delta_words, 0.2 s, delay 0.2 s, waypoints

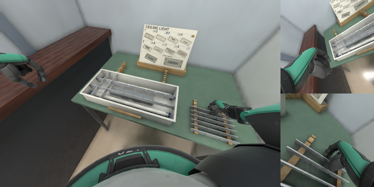R 475 563 287, 2 100 6, 31 -6 95, 15, tips 14 32 124, 23 62 125, 6 62 125, -10 40 66, -21 39 59. L -383 253 249, 0 100 0, -15 0 -99, 18, tips 15 -30 124, 24 -63 125, 6 -64 125, -10 -40 66, -21 -40 59. Base. Head -12 51. Camera 594, 0 79 61, 100 -1 0

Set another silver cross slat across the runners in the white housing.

R right 0 tipaway 0 close 9t501505500i500495500m500496500r500499499l500500500 L right 0 tipaway 0 close 1t500501500i500500500r500500499l500500500 B500500500 E497500
